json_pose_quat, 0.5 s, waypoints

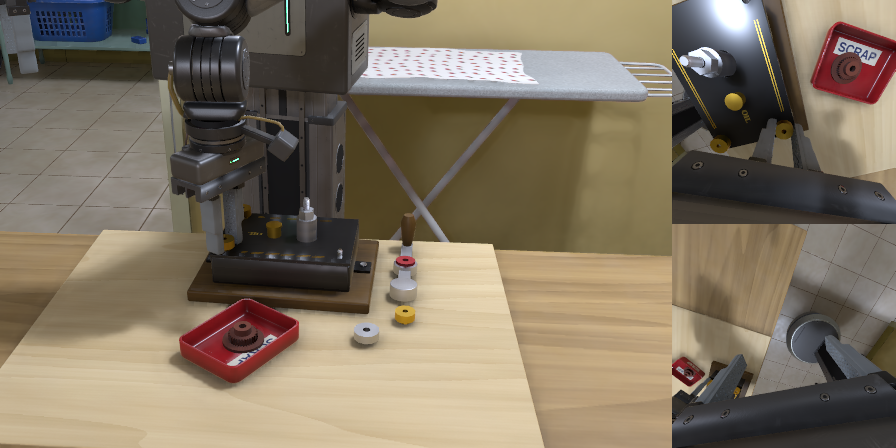R 457 -192 1137, 1 1 -100, -73 -68 -1, 110. L 568 130 961, 0 0 -100, 93 -36 0, 22. Base. Camera 1326 458 1390, -87 -22 -45, -25 97 1
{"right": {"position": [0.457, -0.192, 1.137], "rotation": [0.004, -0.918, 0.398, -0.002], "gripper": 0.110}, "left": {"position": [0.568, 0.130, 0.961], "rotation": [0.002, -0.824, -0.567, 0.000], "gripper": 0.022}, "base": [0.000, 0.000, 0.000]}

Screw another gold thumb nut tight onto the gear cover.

{"right": {"position": [0.457, -0.192, 1.138]}, "left": {"rotation": [0.001, -0.971, -0.238, 0.001], "gripper": 0.037}}
